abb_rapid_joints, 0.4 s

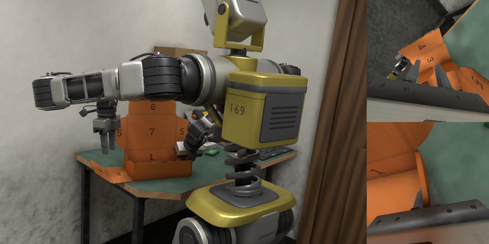R joints 76 31 -119 115 -152 77 -64, 418 -128 822, 55 -11 -83, -19 -98 0, 9. L joints 74 40 -84 92 -99 83 -91, 471 168 904, -1 -9 -100, 62 -79 6, 39. Torso joints 448. Base. Camera -542 572 1257, 79 -57 -21, -57 -82 8
T_ROB_R: MoveAbsJ [75.8,31.2,-118.5,115.1,-152.4,76.8,-63.5], vmax, fine, tool0;
T_ROB_R: g_MoveTo 9.4;
T_ROB_L: MoveAbsJ [73.6,40.2,-83.8,92.2,-99.0,82.6,-90.6], vmax, fine, tool0;
T_ROB_L: g_MoveTo 38.7;
Set_torso [448.5];
Set_base [0.0,0.0,0.0];

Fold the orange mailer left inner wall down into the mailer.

T_ROB_R: MoveAbsJ [75.2,31.0,-119.0,114.6,-154.0,76.8,-63.0], vmax, fine, tool0;
T_ROB_R: g_MoveTo 8.2;
T_ROB_L: MoveAbsJ [69.4,47.8,-82.0,84.8,-92.3,76.0,-138.4], vmax, fine, tool0;
T_ROB_L: g_MoveTo 0.4;
Set_base [0.0,-0.1,0.0];
